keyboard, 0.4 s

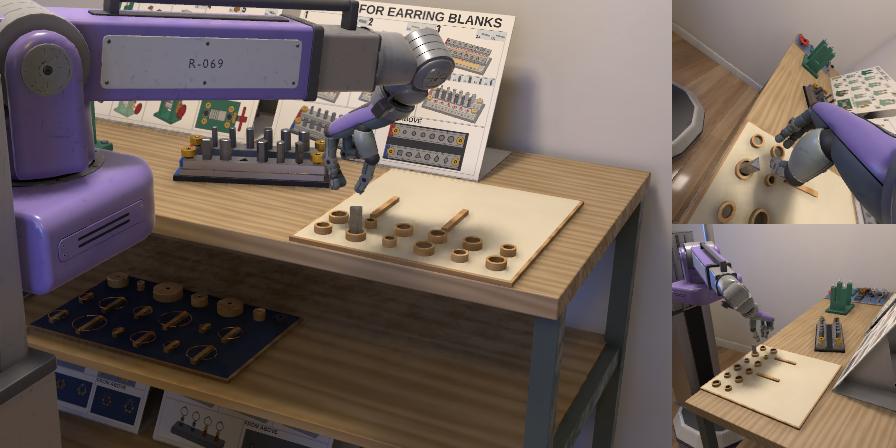R 27 539 1535, 0 100 1, -83 -1 56, 22, tips 15 30 122, 24 66 123, 6 66 123, -9 31 78, -18 32 70. Base. Camera 626, 0 37 93, 100 -1 0

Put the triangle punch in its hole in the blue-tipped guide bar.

> d10 f2 s20 q5
